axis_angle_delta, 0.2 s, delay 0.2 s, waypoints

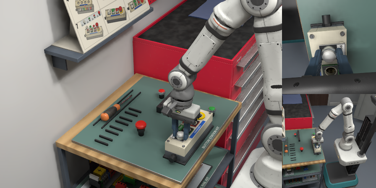R 392 -15 894, 1 -1 -100, 100 0 1, 28. Base. Camera -116 1024 1799, 45 -71 -54, -85 -52 -3

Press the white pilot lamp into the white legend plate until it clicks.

position: 0.0 0.0 0.0; rotation: 0.80 0.50 -0.34 0.4; gripper: 3.7
base: 0.0 0.0 0.0
